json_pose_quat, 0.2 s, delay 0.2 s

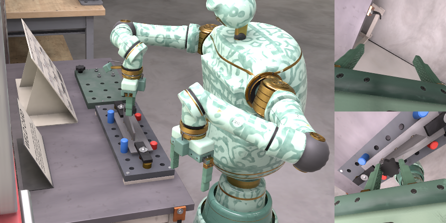R 424 -67 146, 0 -1 -100, -41 -91 1, 38. L 391 399 196, -1 0 -100, -34 94 1, 110. Base. Camera 837 1432 965, -30 -83 -47, -95 31 6
{"right": {"position": [0.424, -0.067, 0.146], "rotation": [0.006, 0.977, -0.212, 0.004], "gripper": 0.038}, "left": {"position": [0.391, 0.399, 0.196], "rotation": [0.004, 0.174, -0.985, -0.002], "gripper": 0.110}, "base": [0.000, 0.000, 0.000]}

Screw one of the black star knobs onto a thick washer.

{"right": {"position": [0.414, 0.038, 0.116], "rotation": [0.003, 0.989, -0.148, 0.003], "gripper": 0.000}, "left": {"position": [0.390, 0.400, 0.196]}}
